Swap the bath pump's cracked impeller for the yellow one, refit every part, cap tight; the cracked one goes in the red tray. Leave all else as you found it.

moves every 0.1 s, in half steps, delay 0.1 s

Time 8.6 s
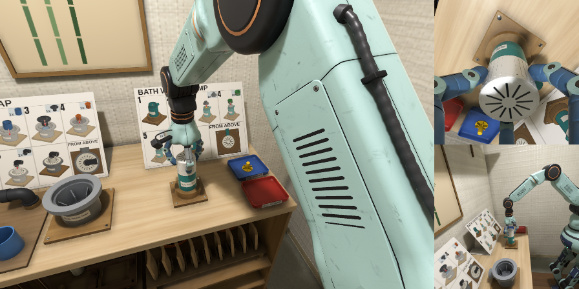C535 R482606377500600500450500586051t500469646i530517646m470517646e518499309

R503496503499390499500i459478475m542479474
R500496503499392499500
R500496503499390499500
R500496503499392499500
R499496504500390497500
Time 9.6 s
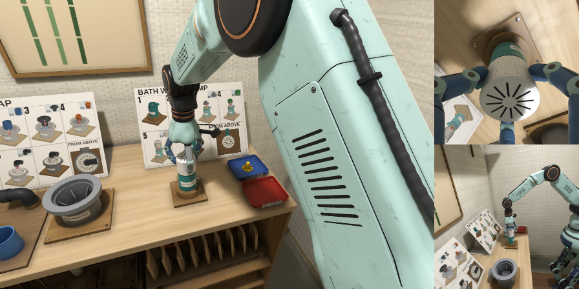C535 R482606378500600499449499414051t500469646i531518646m471518646e517500310

R497496500500398500500
R497496500500416500500
R499498499500438500500
R499498499500468500500
hold
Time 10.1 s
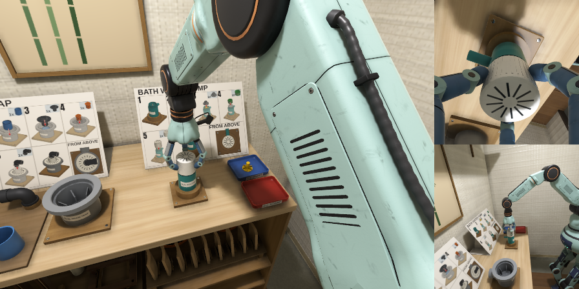C535 R481606378500600499523499403051t500469646i531518646m471518646e517500310

hold
R500496500t500524489i466483483m533483483
Rt500509498i487494497m512494497
R500494500t500499500i501500500m499500500
R500494500503504500500t500497500i502501500m498501500
R500496500503524500500t500495500i503502500m496502500
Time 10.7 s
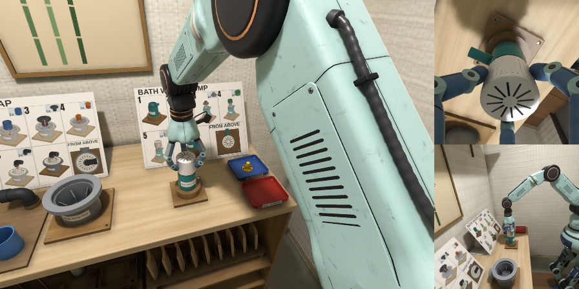C535 R481605378500600499524499403055t500468646i533519647m469519647e517500310

R500498497500552500500t500492500i503502500m496502500
R501502499500580500500t500494500i503502500m496501500
R500504500500596500500i501500500m499500500
R500502500501606501500
R500500500503608500500
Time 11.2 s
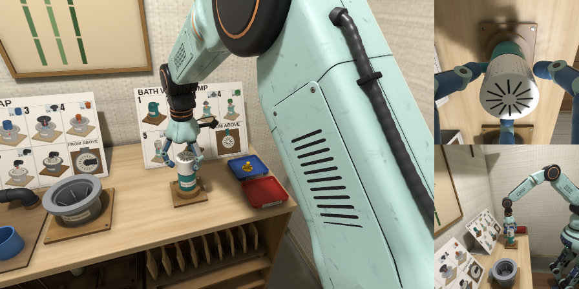C535 R481605378500600500459500409065t500460646i536521647m465521646e517500310

R501500499500608500500i499500500
R500500500500610500500
R500500500500608500500
R500500500501610501500
R500500500503608500500
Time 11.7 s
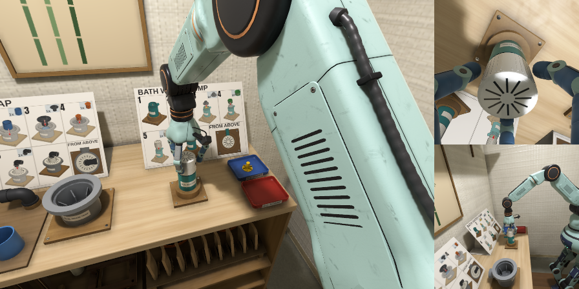C535 R481605378500600500401500488065t500460646i535520647m465521646e517500310

R500500500501610499500
R500500500500610500500
R500500500501608501500
R501500499501610501500
R501500499501610501500
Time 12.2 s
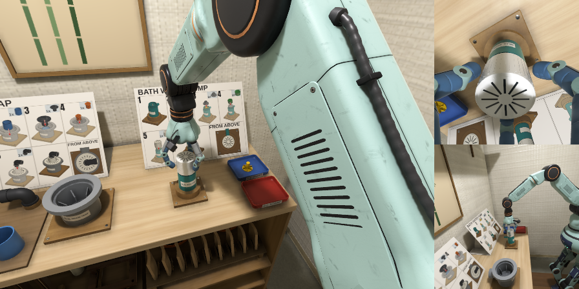C535 R481605377500600500439500579065t500460646i535521647m465521646e517500310

R500500500500610500500
R499500501500610500500
R500500500503608500500
R500500497503608500500
R499500499501608501500
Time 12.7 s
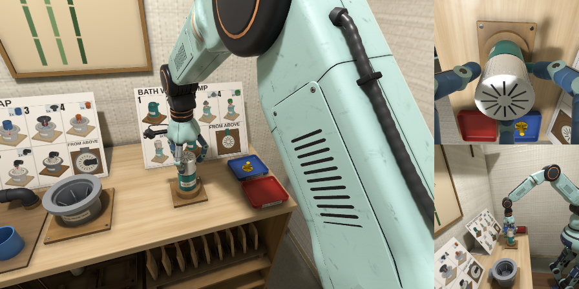C535 R481605377500600500538500592065t500460646i535521647m465521646e517499310

R500500500500608500500
R501500501500608500500
R500500500501610501500
R501500499503610500500
R501498499501610499500
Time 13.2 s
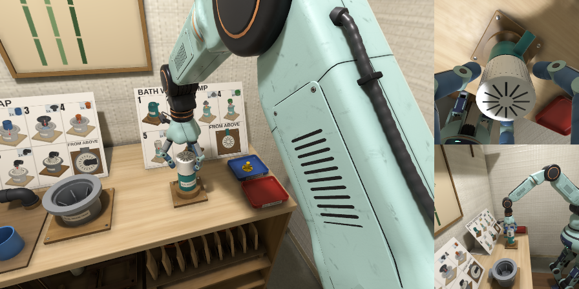C535 R481605377500600500599500514065t500460646i535521647m465521646e517499310

R500498500500606500500
R499500501501602501500
R500502500503584500500
R499500499501560499500
R499500499500532500500
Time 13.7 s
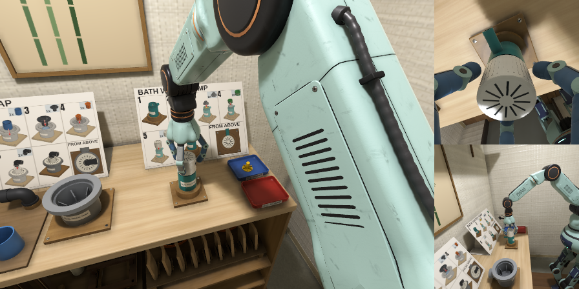C535 R482605377500600500573500431065t500460646i535521647m465521646e517499310

R500500500
hold
hold
Rt500504501i496497500m504497500
hold
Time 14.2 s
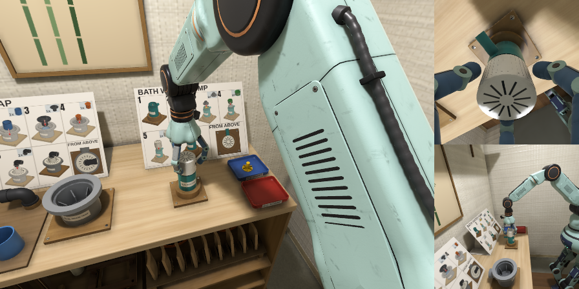C535 R481605377500600500567500426063t500461646i534520647m466520646e517499310

Rt500504500i495497500m504497500
Rt500505500i495497500m504498500
Rt500503500i498499500m500500501
Rt500513496i484491494m516491495
Rt500526490i469482484m531482484
Rt500535483i459476473m541476473
R500500500500496500500i460477474
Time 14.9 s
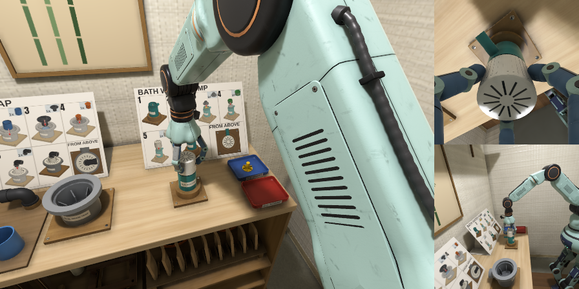C535 R481605377500600500567500426052t500466646i529517646m471517646e517499310

R500498500500474500500t500533484
R500498500500448500500
R500498500499422499500
R501498499499404499500
R501498499499394501500
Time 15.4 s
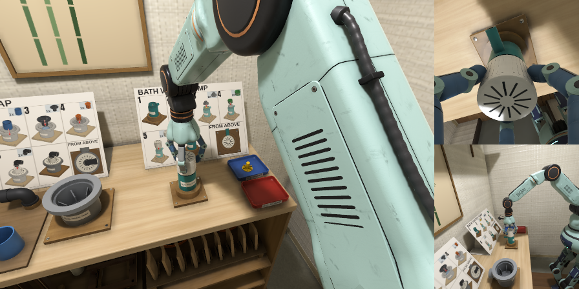C535 R481606377500600500593500463051t500467646i529517646m471517646e517500310

R501498499499390501500
R501498499499390499500
R500498500499392499500
R500498500499392499500
R503498500497390500500
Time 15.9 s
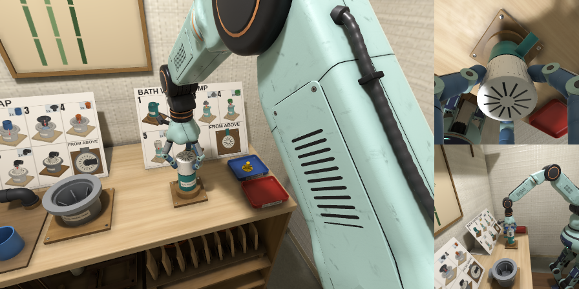C535 R481605377500600500579500561051t500467646i529517646m471517646e517499310

R501498501497390500500
R500498500500392500500
R500498500500390500500
R501498501499390499500
R501498501499390499500
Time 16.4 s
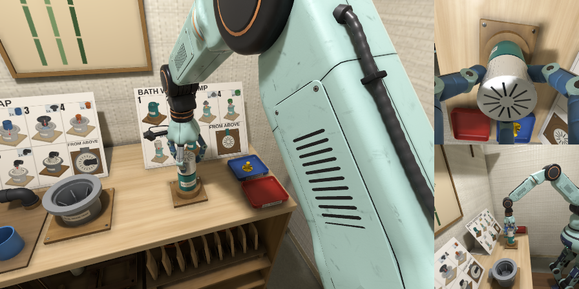C535 R481605377500600500489500599051t500467646i529517646m470517646e518499310

R501498501499390499500
R500498500499390499500
R500498500499390499500
R500498500499390499500
R500498500499390499500
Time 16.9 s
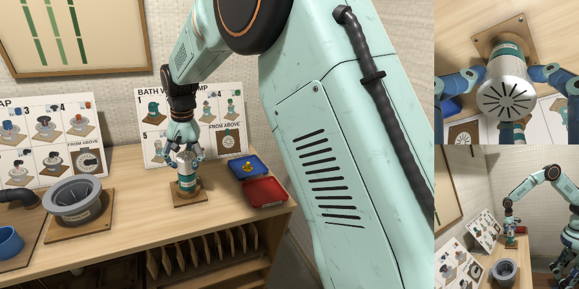C535 R481605377500600500409500540051t500467646i529517646m470517646e518499310

R500498500499390499500
R500498500500392500500
R500498500500392500500
R500498500499392499500
R500498500499390499500
